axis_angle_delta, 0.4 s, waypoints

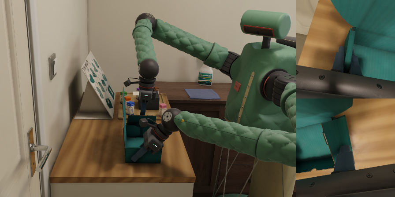R 686 76 106, 10 1 -100, -20 -98 -3, 0. L 769 292 26, 65 -14 -75, -21 -98 0, 9. Camera 1033 1337 647, -27 -90 -33, -96 27 4

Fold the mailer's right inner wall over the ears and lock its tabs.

right position: 0.0 0.6 0.0; rotation: -0.98 -0.17 -0.03 2.2
left position: 0.0 -0.1 -0.2; rotation: -0.41 -0.66 0.63 0.9; gripper: 0.4
